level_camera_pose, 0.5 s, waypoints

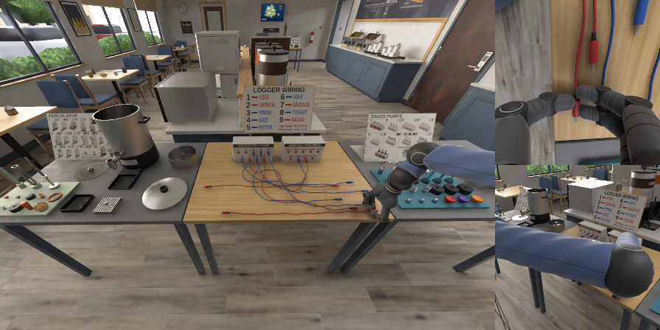R 588 702 496, 3 99 11, 0 -11 99, 3, tips 0 -15 158, 15 7 160, -15 13 160. Base. Camera 713, 0 64 77, 100 1 0
R647676374503599511500489599003t500500500i500500500m500500500 B500500500

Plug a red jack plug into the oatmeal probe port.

R630664392502599511470491595000t500505498i500496498m500496499
